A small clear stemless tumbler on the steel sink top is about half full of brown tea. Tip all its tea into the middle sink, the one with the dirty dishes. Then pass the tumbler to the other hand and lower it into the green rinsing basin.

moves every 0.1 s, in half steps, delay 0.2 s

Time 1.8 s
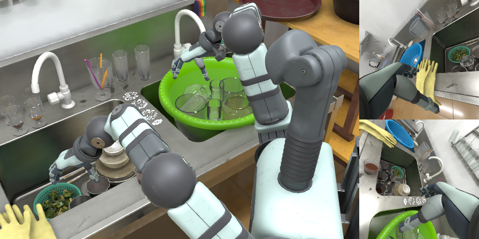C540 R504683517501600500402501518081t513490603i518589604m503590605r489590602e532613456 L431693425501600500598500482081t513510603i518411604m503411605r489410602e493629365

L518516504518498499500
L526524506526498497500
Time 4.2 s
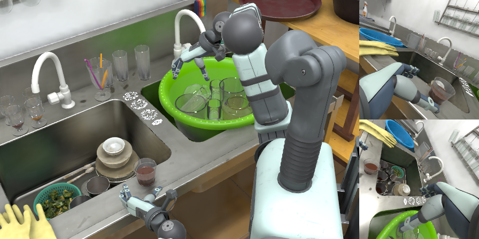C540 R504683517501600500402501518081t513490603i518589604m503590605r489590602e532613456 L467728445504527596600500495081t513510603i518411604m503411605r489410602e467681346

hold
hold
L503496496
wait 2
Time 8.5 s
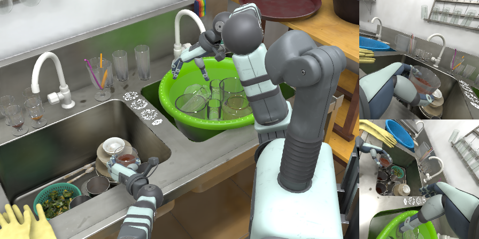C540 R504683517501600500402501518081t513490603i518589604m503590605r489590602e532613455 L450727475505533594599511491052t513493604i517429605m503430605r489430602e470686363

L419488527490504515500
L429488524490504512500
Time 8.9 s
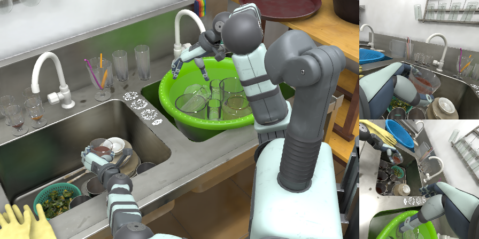C540 R503683517501600500402501518081t513490603i518589604m503590605r489590602e532613455 L431726482505541591597520485052t513493604i517429605m503430605r489430602e473686371

L483494502497500504500
hold
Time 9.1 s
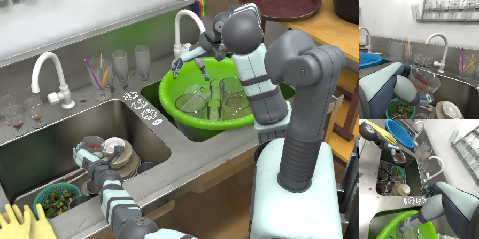C540 R504683517501600500402501518081t513490603i518589604m503590605r489590602e532613455 L426725484505543590596523483052t513493604i517429605m503430605r489430602e475687375

hold
hold
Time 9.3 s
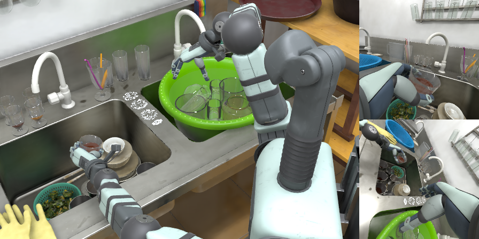C540 R504683517501600500402501518081t513490603i518589604m503590605r489590602e532613455 L424725484505544590596523483052t513493604i517429605m503430605r489430602e476688377

L502496499498500505500
L500496500496500509500
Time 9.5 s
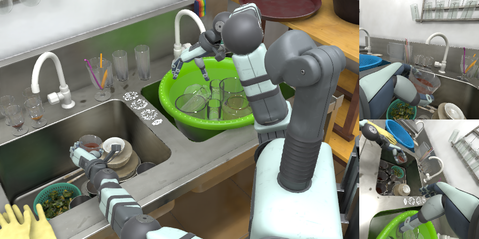C540 R504683517501600500402501518081t513490603i518589604m503590605r489590602e532613455 L424725484505544590596523483052t513493604i517429605m503430605r489430602e476688377

L497492504491500514500
L498490505486500521500
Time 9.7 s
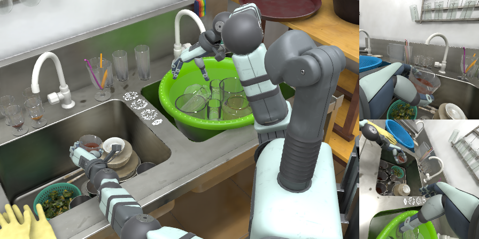C540 R504683517501600500402501518081t513490603i518589604m503590605r489590602e532613455 L424725485504545589595526483052t513493604i517429605m503430605r489430602e476687377

L498490505483500527500
L496490505482500530500
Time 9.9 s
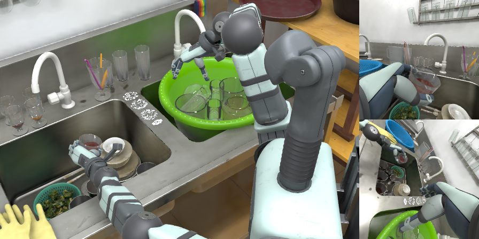C540 R503683517501600500402501518081t513490603i518589604m503590605r489590602e532613455 L423724485501549587593531482052t513493604i517429605m503430605r489430602e477687379

L497488504480500531500
L500488504480500531500
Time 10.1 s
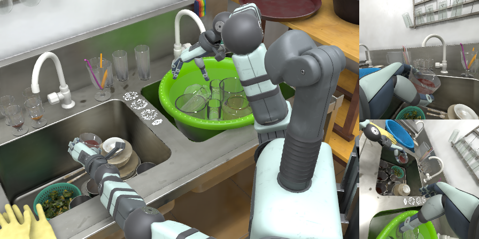C540 R504683517501600500402501518081t513490603i518589604m503590605r489590602e532613455 L423724486495555584590539479052t513493604i517429605m503430605r489430602e478685381

L502488504480500531500
L504490503480500531500e509496516
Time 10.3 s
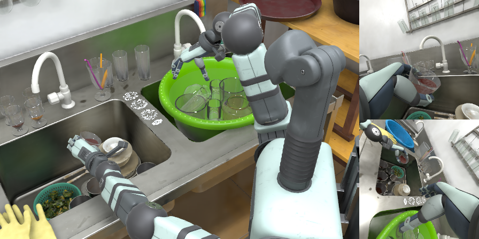C540 R504683517501600500402501518081t513490603i518589604m503590605r489590602e532613455 L422723487488560579584548476052t513493604i517429605m503430605r489430602e479684383

Re501504502 L504490500480500531500e506500506
Re499500503 L507490501480500531500e503502505
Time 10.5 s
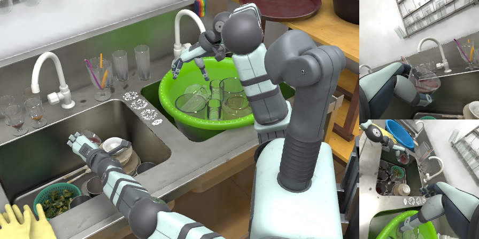C540 R504683517501600500402501518081t513490603i518589604m503590605r489590602e532613455 L422722487481564574578556472052t513493604i517429605m503430605r489430602e480682385

Re497496504 L509490500481500533500t501476497i500514499e503504505
L512494501480500531500e506502506
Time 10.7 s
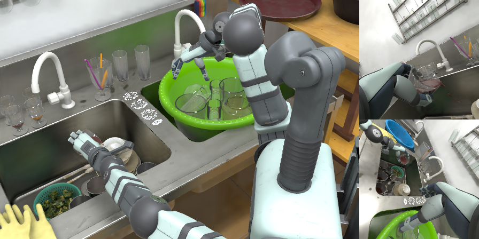C540 R504683517501600500402501518081t513490603i518589604m503590605r489590602e533613455 L422721488473567569571562467052t513493604i517429605m503430605r489430602e481682385

L510492502480500531500e506504508
L510492502480500531500e505506509
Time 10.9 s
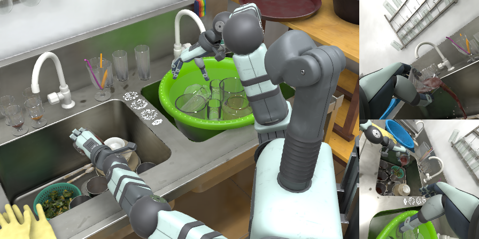C540 R504683517501600500402501518081t513490603i518589604m503590605r489590602e533613455 L422721488465568564563568462052t513493604i517429605m503430605r489430602e481681385

L511492503480500531500e507504510
Re503508501 L513490502480500531500e507506510
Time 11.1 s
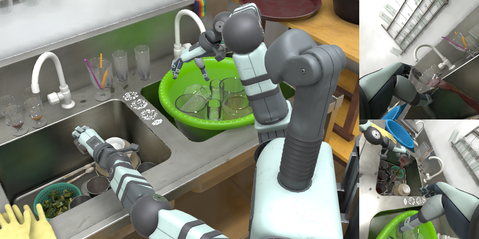C540 R504683517501600500402501518081t513490603i518589604m503590605r489590602e532612455 L423720488457568559554572457052t513493604i517429605m503430605r489430602e481681386

Re501502502 L513490502480500531500e506510506
L513488502482500530500e503514505
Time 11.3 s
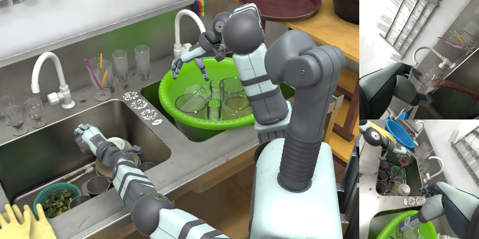C540 R504683517501600500402501518081t513490603i518589604m503590605r489590602e533613455 L424720489448567553546574451052t513493604i517429605m503430605r489430602e482681387

L514490504480500531500e505518504
L514492504480500531500e505522504
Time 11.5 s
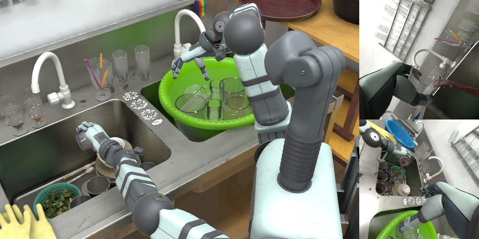C540 R504683517501600500402501518081t513490603i518589604m503590605r489590602e533613455 L425719489441564548537575445052t513493604i517429605m503430605r489430602e482682387

L517492507482502530500e503530505
L514492506484500529500e508532502
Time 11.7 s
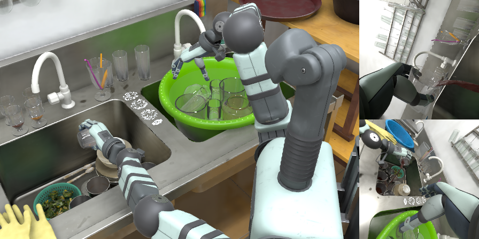C540 R504683517501600500402501518081t513490603i518589604m503590605r489590602e533612455 L425718490433560544528575440052t513493604i517429605m503430605r489430602e482683387

L510494502485500524500e506526503
L509496500489500517500e505522502
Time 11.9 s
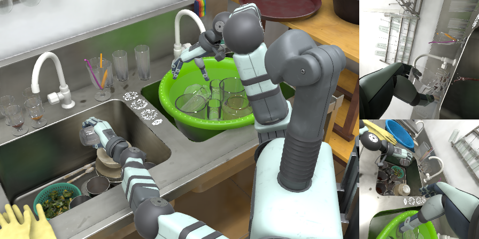C540 R504683517501600500402501518081t513490603i518589604m503590605r489590602e533612455 L427717491427555540520573435052t513493604i517429605m503430605r489430602e482686387

L506496499494500510500
hold
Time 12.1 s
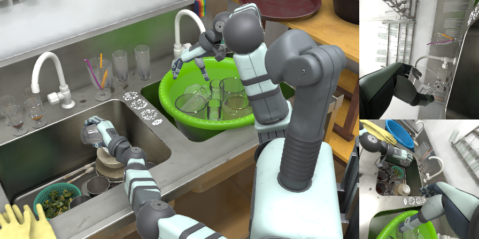C540 R504683517501600500402501518081t513490603i518589604m503590605r489590602e533612455 L427716491423551537514571431052t513493604i517429605m503430605r489430602e483689387

Re507498501
Re521492500
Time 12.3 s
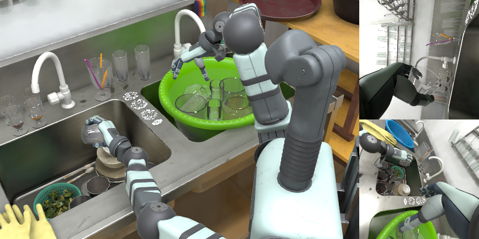C540 R504683517501600500402501518081t513490603i518589604m503590605r489590602e533612455 L428716491421550536512570429052t513493604i517429605m503430605r489430602e483690388

Rt500501500i500499500m500499500r500499500e528490501 L503496496
R497498495501502502500t500503501i500498501r500498500 L500496496503500496500
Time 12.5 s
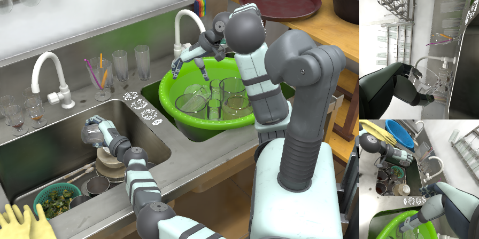C540 R503683517501600500402501518081t513490603i518589604m503590605r489590602e534612455 L428716491421550536512570430052t513493604i517429605m503430605r489430602e483690388

R492502493499504503500t500510503i500494502m500496501e510496497 L497498495506500490500
R479506486496508505500t500501500i500499500m500498500 L494502492513500482500
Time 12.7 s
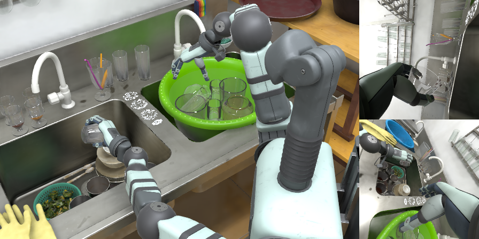C540 R503683517501600500402501518081t513490603i518588605m503589605r489589602e537611455 L428716491421550536512570430052t513493604i517429605m503430605r489430602e483690388

R467508481494512506500m500499500 L492504489517500477500
R455512476492516506500 L491504487520500473500
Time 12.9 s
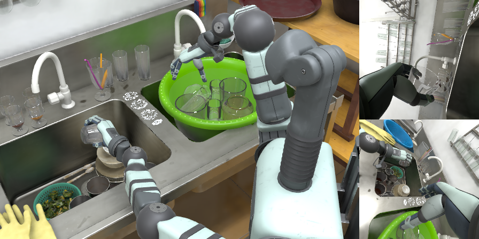C540 R502683516499600499402500520079t513495605i518585605m503587606r490588602e538610454 L427716491424553538516572432052t513493604i517429605m503430605r489430602e483690387

R445516470491520509500 L492504489523500472500
R443518469490522510500t500499500i500504499 L493502488527498474500
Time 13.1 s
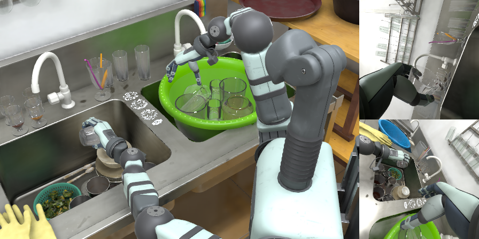C540 R497685514497600497403498526080t512493604i518584606m503587606r490588602e537611453 L426717490429557542523574437052t513493604i517429605m503430605r489430602e482692386

R443518469490522512500 L496504484529498478500
R445518470490522512500 L499504485530498479500
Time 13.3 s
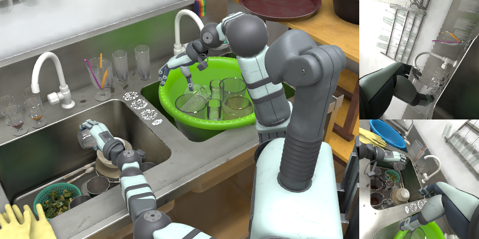C540 R491687510493600494406496533081t513492604i518583606m503587605r490588602e534611451 L425718489435560547531577445052t513493604i517429605m503430605r489430602e481693384

R443516469490520510500 L499504485533496480500e505536493
R443518469491520509500 L499504485533496480500e509538495
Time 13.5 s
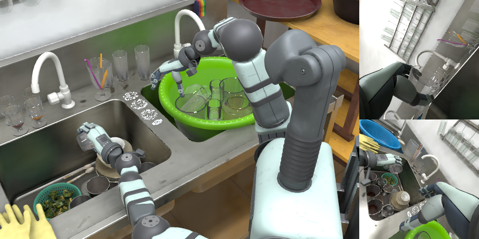C540 R484689507488599490409493542081t512491604i518587605m503587605r490588602e531613448 L425719488440560553538580454052t513493604i517429605m503430605r489430602e481696383

R443518469492522511500 L496506484531496481500
R443518469490522512500 L496504484531496481500
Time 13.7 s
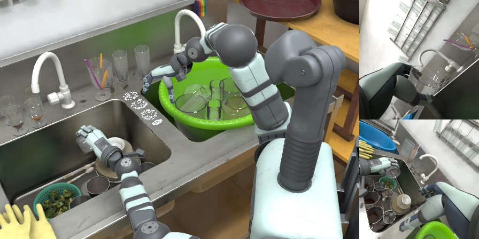C540 R477691504484598487413492549081t512492604i518587605m503587605r490588602e528614445 L425719487444557560545582465052t513493604i517429605m503430605r489430602e481699382

R443518469490522510500 L499504485533496480500
R443516469490522510500e477518474 L499504485532496479500
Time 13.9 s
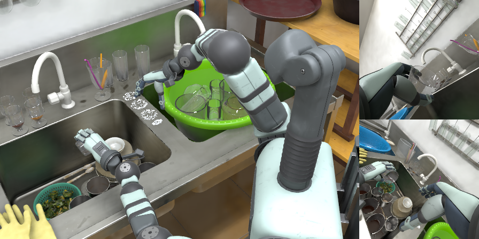C540 R470693501479597486418490556081t512492604i518587605m503587605r490588602e524616441 L424720486447554566552582475052t513493604i517429605m503430605r489430602e482703381

R443518469490520512500e491510482 L499506485532496479500
R445518470490520512500e494506489 L499506485533496480500
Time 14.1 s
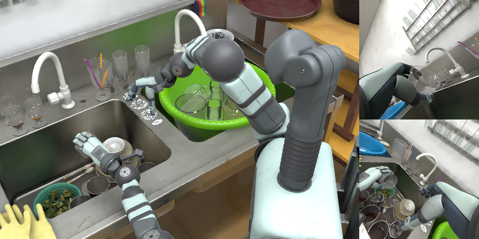C540 R464696498474595484423490563081t512492604i518587605m503587605r490588602e520618438 L424721485450549571559580486052t513493604i517429605m503430605r489430602e483706381

R445518470490522510500e494506492 L500504487533496480500
R443516469491522509500e493506495 L498504488531496481500
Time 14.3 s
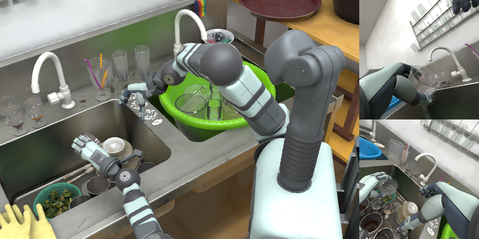C540 R457698494468593482429489569081t512492604i518587605m503587605r490588602e519619436 L423722483453544576565576497052t513493604i517429605m503430605r489430602e484708380

R442516468492522511500e488506499 L497506486531496481500
R443518469490522512500e485508506 L500506487529496482500
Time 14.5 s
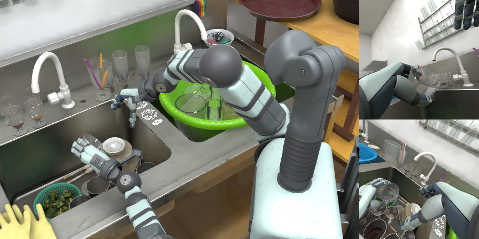C540 R450700491464591482435490576081t512492604i518587605m503587605r490588602e519620435 L423722482455538581571570507052t513493604i517429605m503430605r489430602e486711381

R448518471491520509500e483510511 L501504488525496484500
R455514476493518508500e484510513 L500502491520498487500
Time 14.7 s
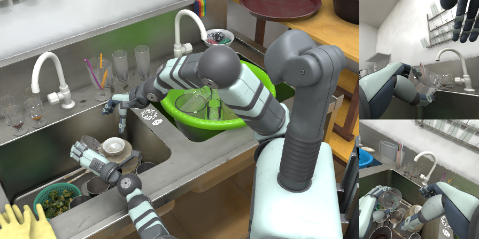C540 R443702488458589482442490581081t512492604i518587605m503587605r490588602e518620435 L422723481456532584576563516052t513493604i517429605m503430605r489430602e488713382

R465510480495514507500e484510513 L501502493513500491500
R478506485496508505500e489508513 L502498495507498496500
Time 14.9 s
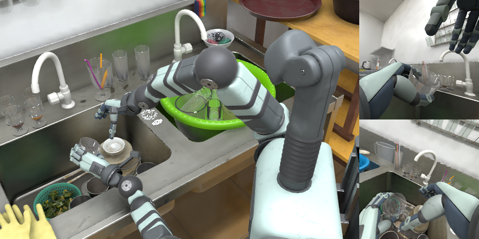C540 R437704485454587482449491585081t512492604i518587605m503587605r490588602e517621436 L422724480457527586579557522052t513493604i517429605m503430605r489430602e490715383

R491502491496504502500e493504513
R498500496e495502507 L504496498502500499500e496494500
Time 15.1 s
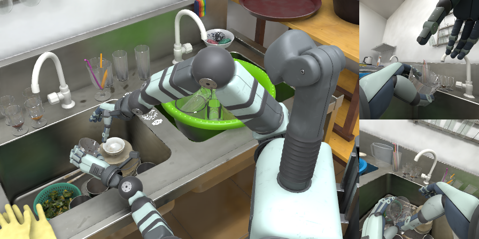C540 R433705483451585482453491588081t512492604i518587605m503587605r490588602e516622437 L422724480458524587581554524052t513493604i517429605m503430605r489430602e490716383

R501498497e495502503 L503498496
Re496502502
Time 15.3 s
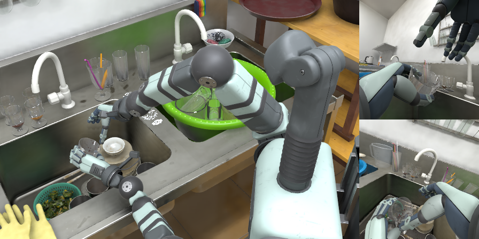C540 R432705482450585482454492589081t512492604i518587605m503587605r490588602e515622438 L422724480457524587581553525052t513493604i517429605m503430605r489430602e491716384

hold
hold
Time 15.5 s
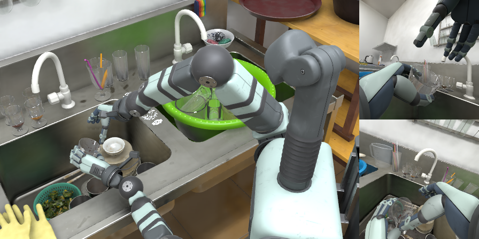C540 R432705482450585482454492589081t512492604i518587605m503587605r490588602e515622438 L422724480457523587581553525052t513493604i517429605m503430605r489430602e490715383

hold
hold
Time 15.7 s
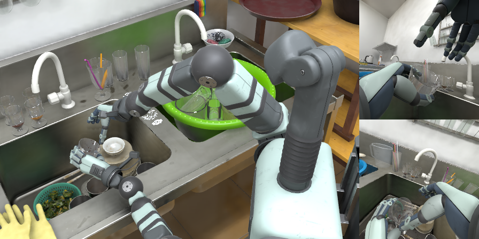C540 R432705482450585482454492589081t512492604i518587605m503587605r490588602e515622438 L422724480457523587581553525052t513493604i517429605m503430605r489430602e490715383

R504496495 L503496496
hold
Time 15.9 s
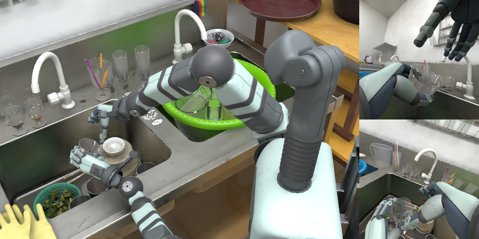C540 R432705482450585482454492589081t512492604i518587605m503587605r490588602e515622438 L422724480457524587581553525052t513493604i517429605m503430605r489430602e490715383

hold
hold
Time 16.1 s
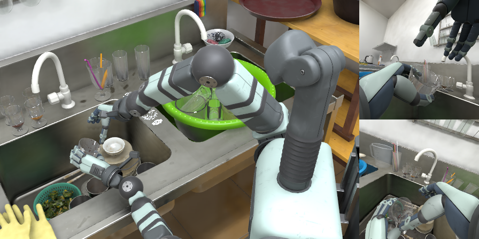C540 R433705482450585482454492589081t512492604i518587605m503587605r490588602e515622438 L422724480457524587581553525052t513493604i517429605m503430605r489430602e490715383

R498504496e493504508
R494512497e489506517
